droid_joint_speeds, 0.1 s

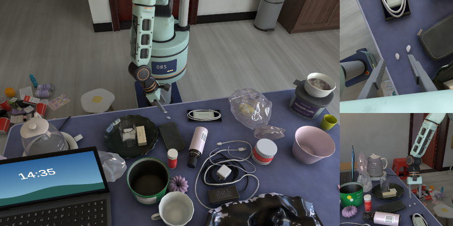R joints 17 42 -4 119 54 36 34, 485 -64 44, 10 42 -90, 97 -23 0, 50. Torso joints 28. Camera 1265 -213 916, -64 15 -76, 20 98 2

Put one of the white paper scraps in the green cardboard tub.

[-0.04, -0.05, -0.05, -0.02, -0.07, 0.07, 0.09, 0.38, -0.041]
